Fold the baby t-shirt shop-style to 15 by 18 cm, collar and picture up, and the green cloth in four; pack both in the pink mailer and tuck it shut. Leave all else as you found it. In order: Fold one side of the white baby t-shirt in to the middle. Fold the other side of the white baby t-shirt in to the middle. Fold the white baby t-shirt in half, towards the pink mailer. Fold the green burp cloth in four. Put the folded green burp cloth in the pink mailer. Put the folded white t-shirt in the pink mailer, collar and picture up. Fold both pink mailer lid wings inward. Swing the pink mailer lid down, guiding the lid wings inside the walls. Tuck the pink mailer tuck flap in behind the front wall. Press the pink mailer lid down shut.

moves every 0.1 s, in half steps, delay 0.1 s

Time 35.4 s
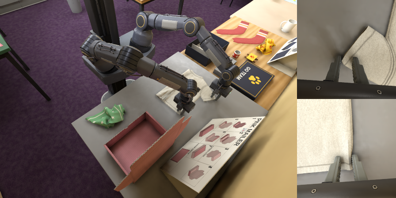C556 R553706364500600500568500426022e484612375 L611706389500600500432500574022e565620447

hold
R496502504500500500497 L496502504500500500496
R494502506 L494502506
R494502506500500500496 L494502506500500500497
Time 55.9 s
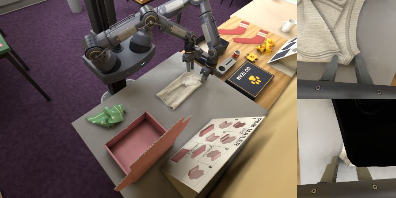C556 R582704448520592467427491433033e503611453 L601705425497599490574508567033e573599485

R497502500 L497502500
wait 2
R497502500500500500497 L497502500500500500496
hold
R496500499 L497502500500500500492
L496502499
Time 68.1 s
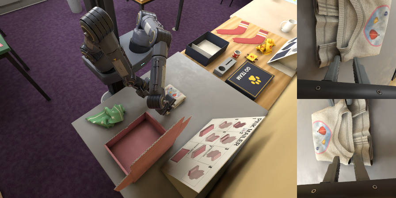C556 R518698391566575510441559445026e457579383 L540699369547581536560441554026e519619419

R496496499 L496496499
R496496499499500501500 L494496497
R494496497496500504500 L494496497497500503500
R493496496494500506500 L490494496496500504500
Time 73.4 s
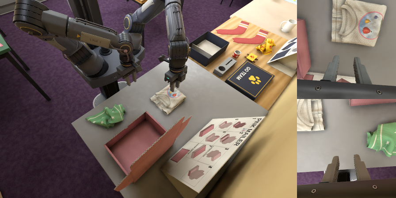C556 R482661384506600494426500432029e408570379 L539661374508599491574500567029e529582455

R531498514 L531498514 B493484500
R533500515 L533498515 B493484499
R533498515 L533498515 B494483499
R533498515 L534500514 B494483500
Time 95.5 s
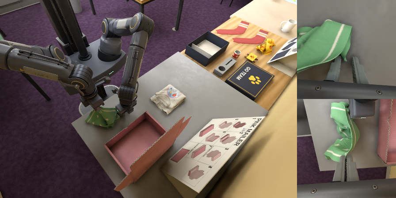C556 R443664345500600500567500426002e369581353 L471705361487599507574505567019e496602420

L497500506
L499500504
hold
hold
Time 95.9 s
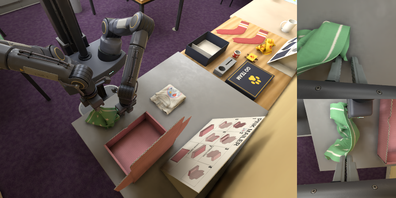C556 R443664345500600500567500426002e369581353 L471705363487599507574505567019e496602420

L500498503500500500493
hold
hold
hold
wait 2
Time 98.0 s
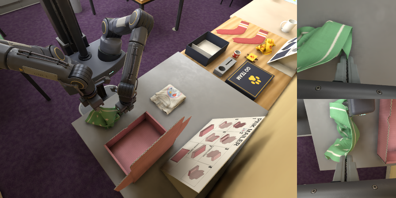C556 R443663344500600500567500426002e369581353 L472701363488599506567504574002e496599422

R497488500 L512450514501482499500
R497486500 L512448514501482499500
R497486500 L512450514500480497500
R499486501 L510454515501476496500
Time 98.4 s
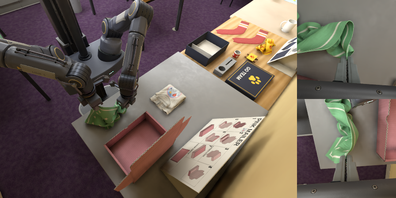C556 R443661344500600500567500426002e368580354 L474692365489599505558503581002e495592428

R499486501 L510454515501472496500
R500484503 L507454515501470496500
R499482504 L509454517501468496500
R499480504 L507452518501468496500
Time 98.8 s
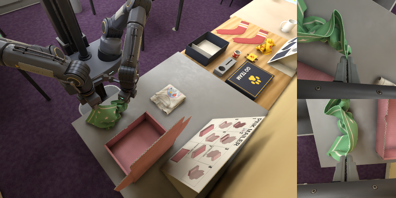C556 R442658344500600500567500426002e367579355 L476683368491600503542501591001e493585433

R499480504 L509454520503468497500
R499480504 L509454520501468496500
R499480504 L507454521501468496500
R497478503 L506452520501470496500
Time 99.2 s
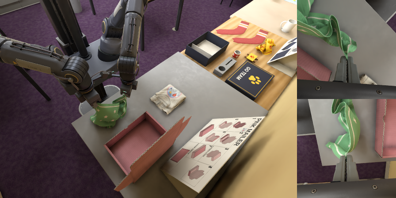C556 R442654344500600500568500426002e367578356 L478672372493600502517499598001e490579439

R497478503 L506452520501470496500
R499476504 L504452518501468496500
R499476504 L504454518501468496500
R499476504 L504456515503468497500
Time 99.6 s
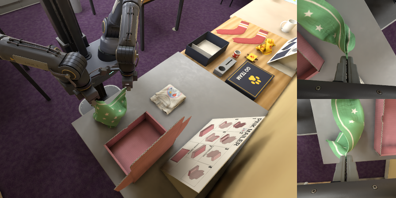C556 R442650345500600500567500426002e366576358 L479664375496600502498498600001e487574446

R499478504e496500501 L503456514501470496500
R499476504e496500501 L503454514501472496500
R496474504 L503452514500474497500
R499470504 L503448511499476499500
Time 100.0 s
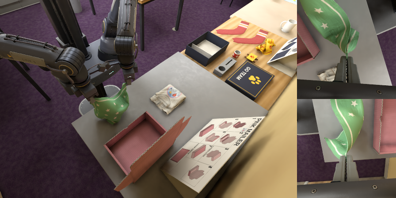C556 R442645345500600500567500426002e365576359 L480654378498600502474497597001e484570451

R500468506 L502446510499476499500
R500468506 L503446511500476500500
R499468507 L500446511500474500500
R499468507 L500450511500476497500
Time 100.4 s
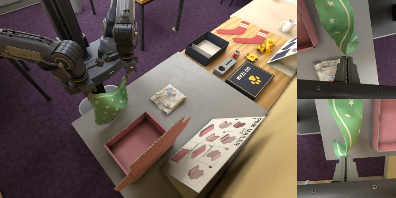C556 R441639346500600500567500426002e365574361 L480643380498600501458498591001e482567456

R499470507 L502452510500476497500
R500472506 L503458508499476499500
R501478504 L502466507499476499500
R500484503 L500476506499476499500
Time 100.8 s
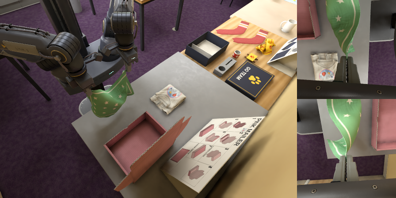C556 R442633346500600500568500426002e365573363 L481634382499600500443499582001e479566459

R499490504 L499484504499476499500
R499494504 L500492503500484500500
hold
hold
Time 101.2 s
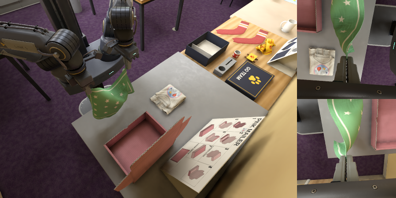C556 R442631347500600500567500426002e365573363 L481631382500600500433500574001e478565460

hold
hold
hold
hold
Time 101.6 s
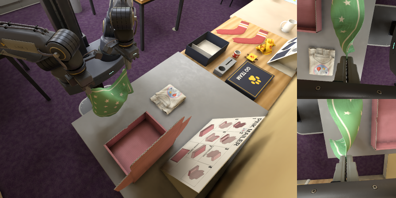C556 R442631347500600500567500426002e365573363 L481631382500600500433500574001e478565460

hold
hold
hold
hold
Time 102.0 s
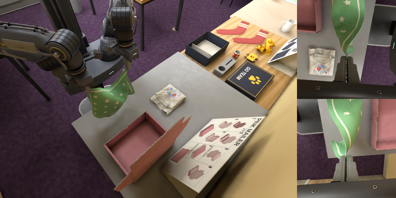C556 R442631347500600500567500426002e365573363 L481631382500600500433500574001e478565460

hold
hold
hold
hold
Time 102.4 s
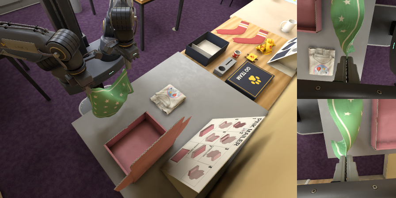C556 R442631347500600500567500426002e365573363 L481631382500600500433500574001e478565460

hold
hold
hold
hold
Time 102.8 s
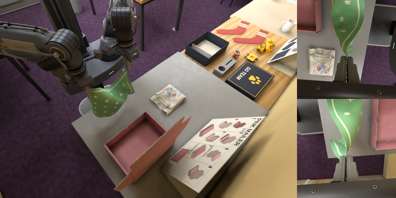C556 R442631347500600500567500426002e365573363 L481631382500600500433500574001e478565460

hold
hold
hold
hold
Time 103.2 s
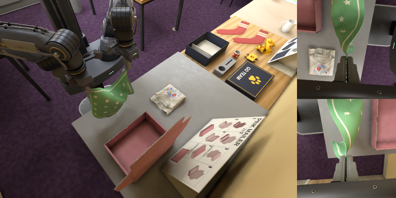C556 R442631347500600500567500426002e365573363 L481631382500600500433500574001e478565460

hold
hold
hold
hold
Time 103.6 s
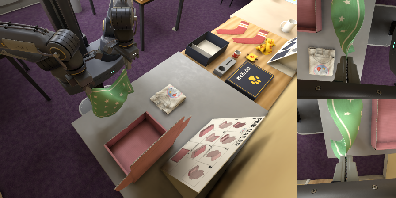C556 R442631347500600500567500426002e365573363 L481631382500600500433500574001e478565460

hold
hold
hold
hold
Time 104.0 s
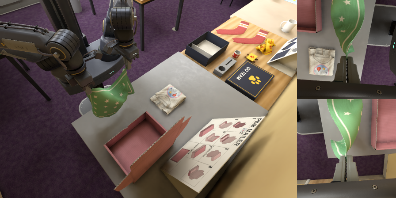C556 R442631347500600500567500426002e365573363 L481631382500600500433500574001e478565460

hold
hold
hold
hold
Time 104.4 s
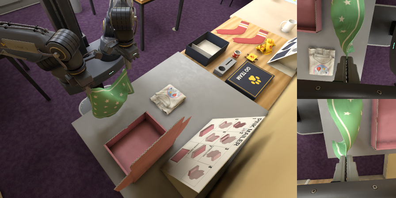C556 R442631347500600500567500426002e365573363 L481631382500600500433500574001e478565460

hold
hold
hold
hold
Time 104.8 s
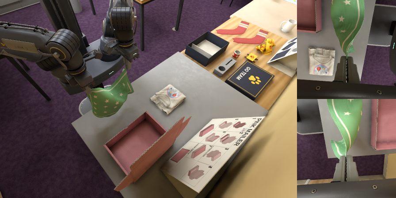C556 R442631347500600500567500426002e365573363 L481631382500600500433500574001e478565460

hold
hold
hold
hold
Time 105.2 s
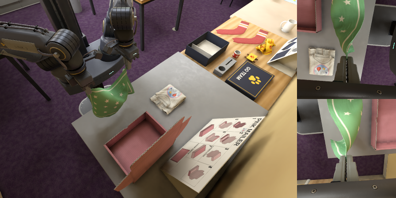C556 R442631347500600500567500426002e365573363 L481631382500600500433500574001e478565460

hold
hold
hold
hold
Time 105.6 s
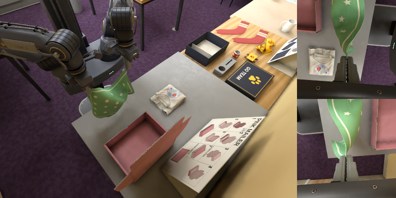C556 R442631347500600500567500426002e365573363 L481631382500600500433500574001e478565460

hold
hold
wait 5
R497498500 L501500504
R496500499 L503500506
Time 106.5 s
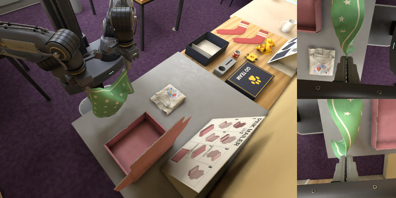C556 R442631347500600500567500426002e365573363 L481631382500600500433500574001e478565460

R493502496 L506502508
R490504493 L509504511
R486506492 L512506514
R486506492 L512506514
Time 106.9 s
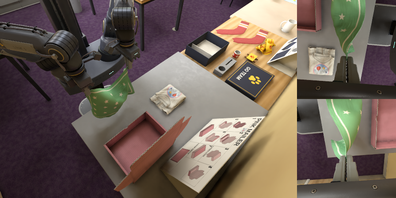C556 R440632345500600500567500426002e364573364 L482632383500600500433500574001e479565461

R487506490 L512504514
R489504492 L512504514
R491502494 L509504511
R491500497 L506502508
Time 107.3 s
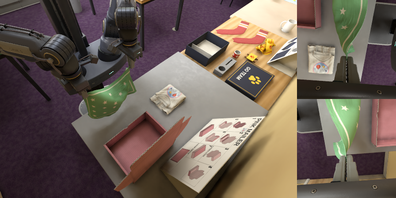C556 R438634343500600500568500426002e362572365 L484633386500600500433500574001e479564463

R496500499
hold
hold
hold
